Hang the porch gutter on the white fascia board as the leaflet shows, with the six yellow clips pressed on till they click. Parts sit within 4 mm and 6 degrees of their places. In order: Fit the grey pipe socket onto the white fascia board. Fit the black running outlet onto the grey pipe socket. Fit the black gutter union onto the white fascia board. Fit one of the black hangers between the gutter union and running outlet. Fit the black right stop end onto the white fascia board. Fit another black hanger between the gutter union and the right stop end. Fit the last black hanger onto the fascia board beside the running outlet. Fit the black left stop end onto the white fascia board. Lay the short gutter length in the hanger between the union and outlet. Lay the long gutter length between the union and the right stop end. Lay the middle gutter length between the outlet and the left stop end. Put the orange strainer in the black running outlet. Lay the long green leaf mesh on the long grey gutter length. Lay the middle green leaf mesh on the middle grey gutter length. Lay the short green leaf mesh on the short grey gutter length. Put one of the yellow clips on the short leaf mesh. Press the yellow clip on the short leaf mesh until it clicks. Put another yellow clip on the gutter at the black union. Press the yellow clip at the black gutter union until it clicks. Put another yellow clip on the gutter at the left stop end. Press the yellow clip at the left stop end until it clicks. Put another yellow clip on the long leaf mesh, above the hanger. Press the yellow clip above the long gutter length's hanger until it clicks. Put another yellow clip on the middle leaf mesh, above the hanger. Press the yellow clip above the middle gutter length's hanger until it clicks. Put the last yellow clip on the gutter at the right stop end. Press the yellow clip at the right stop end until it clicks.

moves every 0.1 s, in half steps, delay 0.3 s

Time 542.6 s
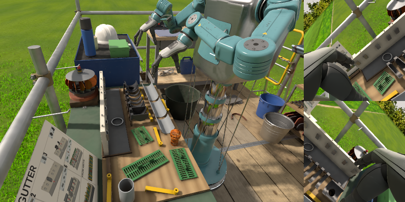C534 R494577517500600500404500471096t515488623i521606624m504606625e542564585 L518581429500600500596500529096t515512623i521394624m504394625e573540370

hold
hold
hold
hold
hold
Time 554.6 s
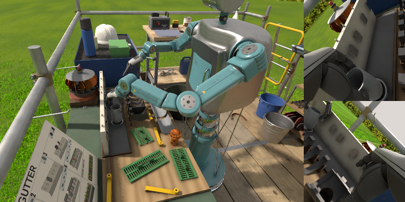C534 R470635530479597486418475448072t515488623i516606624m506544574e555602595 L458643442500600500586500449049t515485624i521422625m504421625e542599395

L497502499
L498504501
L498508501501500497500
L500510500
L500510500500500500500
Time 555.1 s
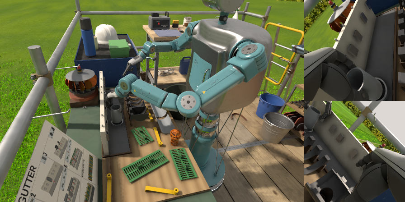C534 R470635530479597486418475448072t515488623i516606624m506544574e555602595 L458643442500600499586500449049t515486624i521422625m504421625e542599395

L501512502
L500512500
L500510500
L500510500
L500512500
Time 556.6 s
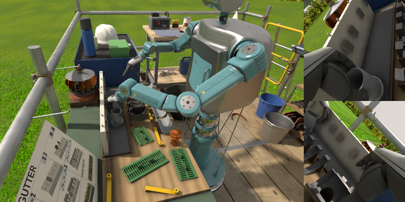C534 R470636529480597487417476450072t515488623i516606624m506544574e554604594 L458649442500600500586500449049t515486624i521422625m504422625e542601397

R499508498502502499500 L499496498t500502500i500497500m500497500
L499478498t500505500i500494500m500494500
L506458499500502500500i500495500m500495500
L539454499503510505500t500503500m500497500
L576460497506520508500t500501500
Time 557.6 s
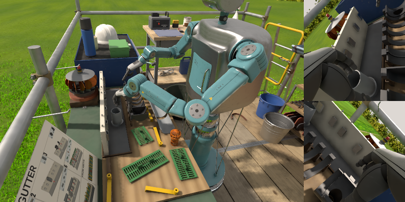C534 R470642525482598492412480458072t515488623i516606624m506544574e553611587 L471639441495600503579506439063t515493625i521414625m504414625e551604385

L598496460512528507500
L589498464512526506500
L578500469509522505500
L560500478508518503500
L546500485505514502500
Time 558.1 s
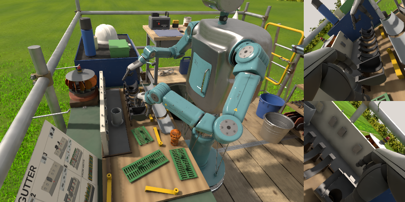C534 R470642525482598492412480458072t515488623i516606624m506544574e553611587 L497636432488598514559519421064t515493625i521414625m504414625e574605365

L524500491503508501500
hold
L500500500502500499500
hold
hold
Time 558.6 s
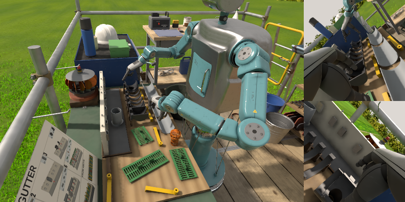C534 R470642525482598492412480458072t515488623i516606624m506544574e553611587 L512636427488597522546525415064t515493625i521414625m504414625e587601357

R501516502
R501532502498500501500
R500540500
R500538500
R500534500
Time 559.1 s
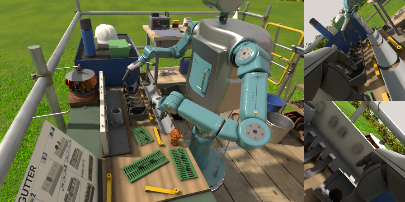C534 R470643525482598492412480458072t515488623i516606624m506544574e553611587 L512636427488597523546526415064t515493625i521414625m504414625e587601358

R502526499
hold
R500504500
hold
hold
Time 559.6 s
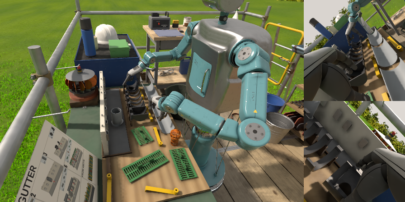C534 R470652525482598491412480458072t515488623i516606624m506544574e556614585 L512636427488597523546526415064t515493625i521414625m504414625e587601357

hold
Rt500505501i500496501
R498502501
Rt500505501i500495501
Rt500507501i500492501
Rt500506500
Rt500501500i500499500
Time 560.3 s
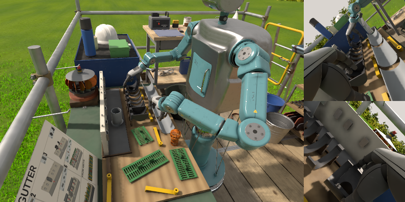C534 R470653525482598491412480458065t515492624i516602625m506544574e557614585 L512636427488597523546526415064t515493625i521414625m504414625e587601358

Rt500506502i500492502m500500499
Rt500514502i500484502m500500497
Rt500521502i501478502
Ri501479502m500500497
Rm500500497
Ri501479501m500500497
Rm500500497
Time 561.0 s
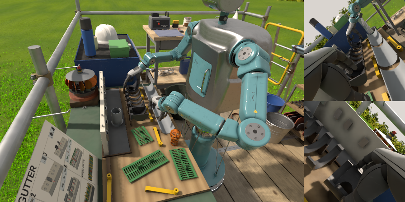C534 R470653525481598491412480458057t516498625i515596626m506544572e557614585 L512636427488597523546526415064t515493625i521414625m504414625e587601358

hold
Rt499518501m500500497
R502488499
R502468499m500500497
R502446499500498500500
R503430496
R509428473t501518502m500501498
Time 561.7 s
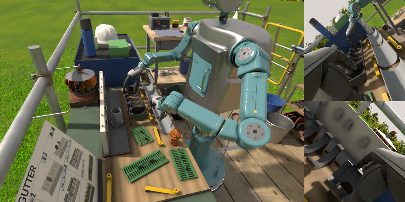C534 R470652525482598491412480458056t515499625i516596626m506544566e557614585 L512636427488597523546526415064t515493625i521414625m504414625e587601358

R520438440
R525454413
R523462400502500499500
R517466397
R510468396
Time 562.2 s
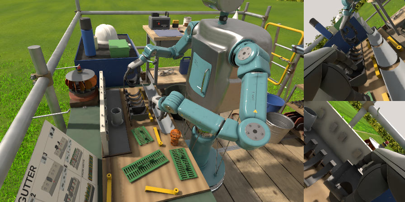C534 R472636519482598491412480457057t514498625i516596626m506545563e551613584 L512636427488597522546526415064t515493625i521414625m504414625e587601358

R504472396
R497474395
R488476395
R480476397503500501500
R473478397t502519501
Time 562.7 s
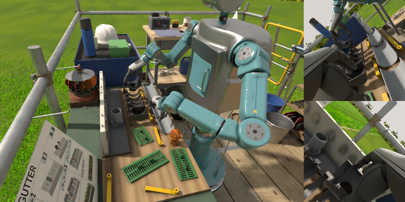C534 R476628492482598492412481457057t515498625i516596626m506545563e536621561 L512636427488597522546525415064t515493625i521414625m504414625e587601358

R469480397e452470412
R465484399500498500500e440452433
R460486402e442444439
R459488409e461452432
R461492417e479462432
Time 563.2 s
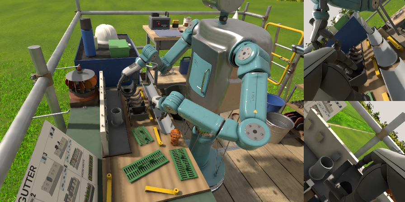C534 R470622464482598494412481457057t516498625i516596626m506545563e523618535 L512636427488597522546525415064t515493625i521414625m504414625e587601358

R470504437e491474449
R481516465
R492518488
hold
R500502500
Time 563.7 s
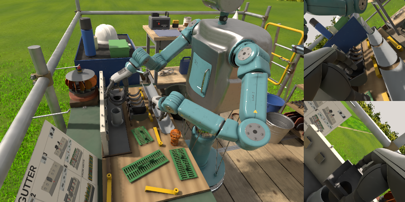C534 R460620441483598495412482456057t516498625i516596626m506545563e514607518 L512636427488597522546526415064t515493625i521414625m504414625e587601357

hold
hold
R500500500501502502500
R498504501501504502500
R496508500499506503500
R496508500499506503500
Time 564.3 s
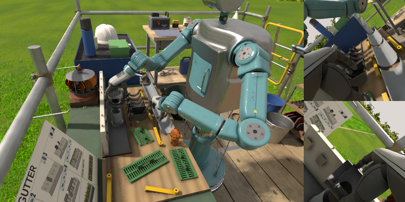C534 R459622440482598494412481456057t516498625i516596626m506545563e514607517 L512636427488597523546526415064t515493625i521414625m504414625e587601358

R498510501
R500510500
R501512502
R500512500
R500512500
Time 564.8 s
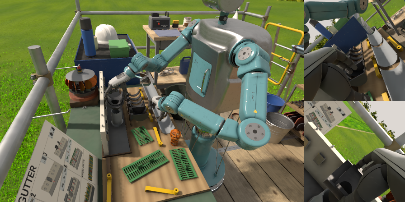C534 R458624440480598495411480460057t516498625i516596626m506545563e515608516 L512636427488597523546526415064t515493625i521414625m504414625e587601358

R500510500
R500510500
R500510500
R500512500
R500512500
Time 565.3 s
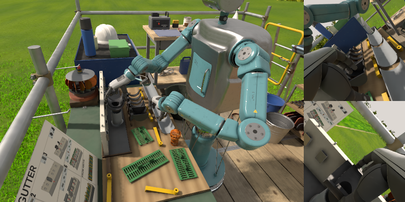C534 R458627440480598495411480460057t516498625i516595626m506545563e516609517 L512636427488597523546526415064t515493625i521414625m504414625e587601358

R500510500
R500510500
R500512500
R500512500
R500510500
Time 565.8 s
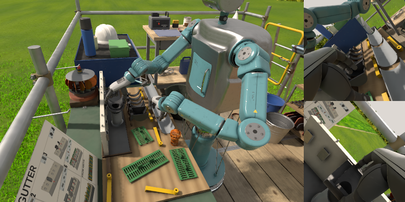C534 R458631440480598495411480460057t516498625i516595626m506545563e517610517 L512636427488597523546526415064t515493625i521414625m504414625e587601358

R500510500
R500508500
hold
hold
Rt500513502i500486502
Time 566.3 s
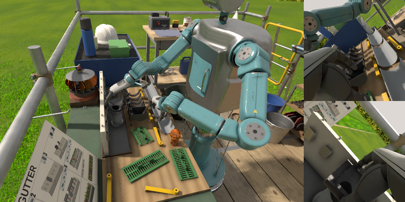C534 R458634440480598495411480460057t516498625i516595626m506545563e518611517 L512636427488597523546526415064t515493625i521414625m504414625e587601358

R501502502t500504501i500496501
Rt500499500i500501500
R503504501t500499500
R503502501t500498500i500501500
R504498503t500498500i500501500
R504478503t500494499i500504499m500499502
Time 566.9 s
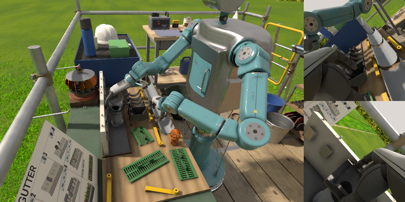C534 R459634440480598494411479460060t516496625i516598625m506545563e518611518 L512636427488597523546526415064t515493625i521414625m504414625e587601358

R507458506i500504499m500499506
R529452528498502501500i499504499
R554462558498504501500i499501500m500500506e506522550
R569482576498504501500m500500506e519534568
R574504580498504501500m500500505e533538573
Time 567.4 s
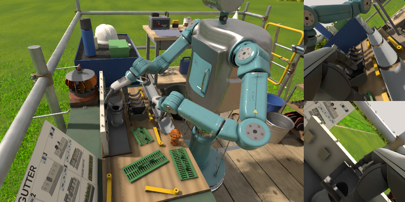C534 R461628441480598494411479460068t515490624i516604624m506544566e517611518 L512636427488597523546526415064t515493625i521414625m504414625e587601358

R572528577498506501500e545540576
R566546568498506501500e552538577
R549562552498504501500m500500501e551532566
R532570534498502501500e547524553
R517562516498502501500e533516533
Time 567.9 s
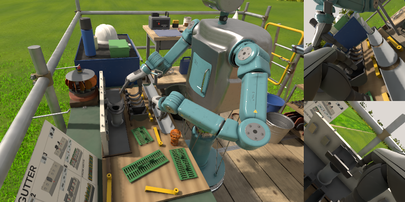C534 R478628460478597493409477464069t515490624i515604624m506544574e524619535 L512636427488597523546526415064t515493625i521414625m504414625e587601358

R507546506
R500524500
R500508500
hold
hold
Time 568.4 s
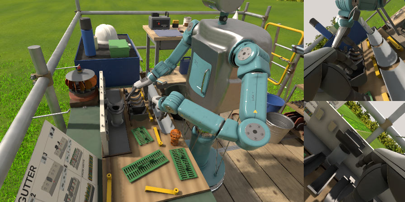C534 R485643466477597491409476466069t515490624i515604624m506544574e535625547 L512636427488597523546526415064t515493625i521414625m504414625e587601357

hold
R500516500
R500532500500502500500
R500540500
R502538499
R500532500
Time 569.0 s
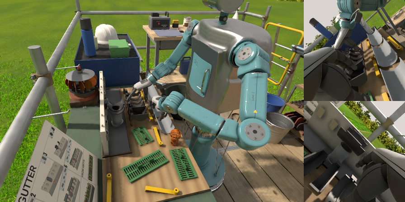C534 R484645467477597492409476467069t515490624i515604624m506544574e535625547 L512636427488597523546526415064t515493625i521414625m504414625e587601357

R500524500
R500514500
hold
R500500500
hold
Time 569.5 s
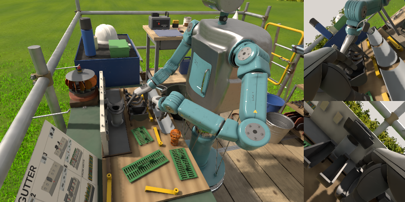C534 R485654466477597492409476467069t515489624i515604624m506544574e539627548 L512636427488597523546526415064t515493625i521414625m504414625e587601357

hold
Rt500507501i500492501
R500502500
Rt500506500i500493500
Rt499500500i500499500
Rt499507501i500493501m500500499
Rt500515502i500485502m500500497
Rt501521502i501479502
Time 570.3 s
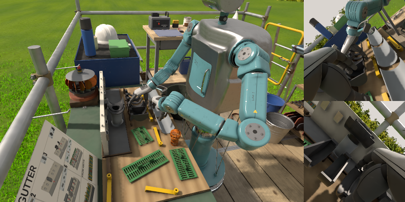C534 R485654466477597492409476467059t516496624i515596625m506544574e539627548 L512636427488597523546526415064t515493625i521414625m504414625e587601357

Rm500500497
Rt501519501i501478501m500500497
Ri501477500m500500497
Ri501478500m500500497
hold
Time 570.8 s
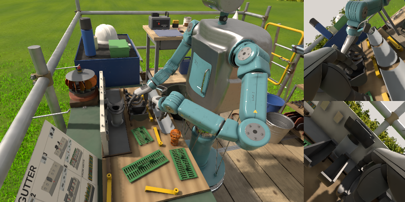C534 R485654466477597492409475467054t515500625i515595626m506544571e539627548 L512636427488597523546526415064t515493625i521414625m504414625e587601357

Rm500500497
hold
Rm500500497
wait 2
R500480500m500501498
R500458500
R498440501e477488493
R494430501
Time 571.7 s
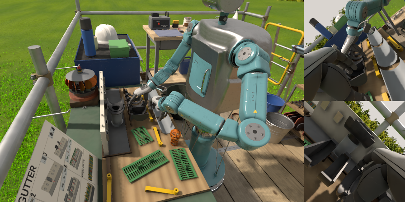C534 R485654466477597492409475467054t516500625i515594625m506544564e539627548 L512636427488597523546526415064t515493625i521414625m504414625e587601357

R469426508
R442428514 L500502500
R423436519503500501500
R415444521
R411450522
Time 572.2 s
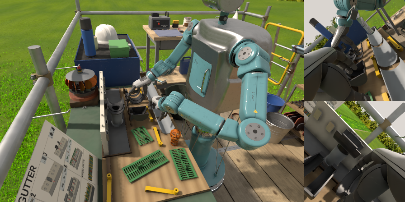C534 R482639467477597492409476467054t516500625i515594625m506545562e533624546 L512636427488597523546526415064t515493625i521414625m504414625e587601358

R412454524e452460507
R417464522501500502500
R429478518
R455498513
R478514506
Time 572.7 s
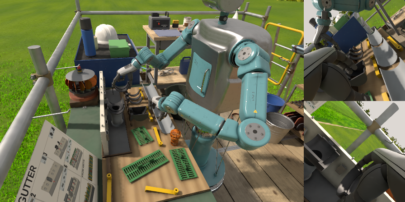C534 R460624473477597493409476467054t516500625i515594625m506545562e520614546 L512636427488597523546526415064t515493625i521414625m504414625e587601358

R492514502
R498508501
hold
hold
hold
